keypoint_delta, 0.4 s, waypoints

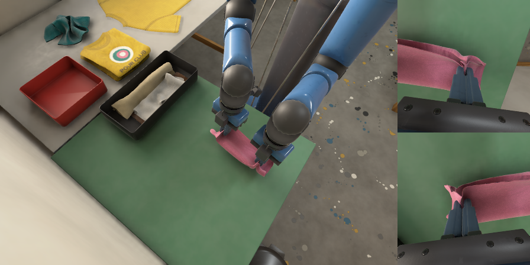R 92 638 350, -1 100 -3, 70 -1 -72, 5. L 193 638 247, -4 100 -5, 70 0 -72, 3. Base. Camera 1503, 1 88 47, 100 -1 0

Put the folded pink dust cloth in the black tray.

R422472601504499486482497483 L367470563481499485497501505 B500500500
